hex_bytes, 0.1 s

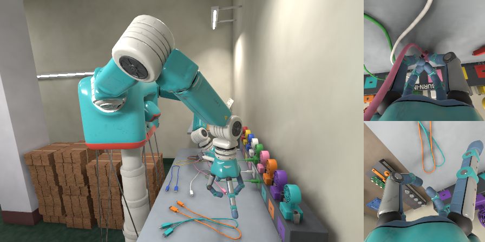R 114 333 499, -1 100 0, 100 1 4, 13, tips 0 -13 111, 90 0 114, 0 13 111, -92 0 112. L 199 441 913, 56 82 -8, -37 34 87, 11, tips 0 18 122, 7 0 117, 0 -7 117, -6 0 116. Base. Camera 465, -1 19 98, 100 5 0

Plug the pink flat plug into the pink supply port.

800800800800800800E4C800800800800800800800800800800800800800800800800800800FFF80077078476D8007608008A775C8A1800767800800800
